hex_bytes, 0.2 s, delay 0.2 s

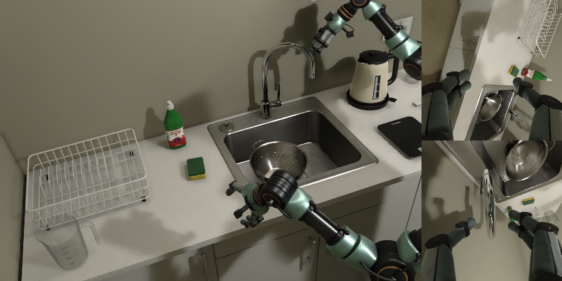R 323 764 1486, -65 76 6, -15 -6 -99, 57, tips 0 -37 145, 12 37 146, -12 37 146. L -14 910 821, -44 75 49, -47 -66 59, 74, tips 0 47 145, 12 -45 146, -12 -45 147. Camera 2021, -7 62 78, 99 10 0

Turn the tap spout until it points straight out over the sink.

7FB7FA8AC800800800B668008477F48007C77FB8007C77FB80080080080080080068C800800800800800800800800800
